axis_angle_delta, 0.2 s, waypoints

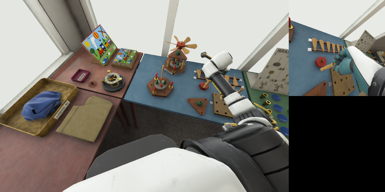R 403 -636 184, -2 -7 -100, 37 -93 6, 3, tips 15 39 124, 24 56 125, 6 58 125, -10 41 58, -22 41 52. Base. Camera 58 -29 732, 52 -18 -83, -32 -95 0

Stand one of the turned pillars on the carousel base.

position: 3.4 3.9 0.1; rotation: 0.05 0.02 1.00 13.8; gripper: 0.0; thumb: 0.0 0.5 -0.2; index: -0.1 -0.1 0.0; middle: 0.0 -0.3 -0.1; ring: -0.1 0.1 -0.1; little: 0.1 -0.1 0.1
base: 0.0 0.0 0.0
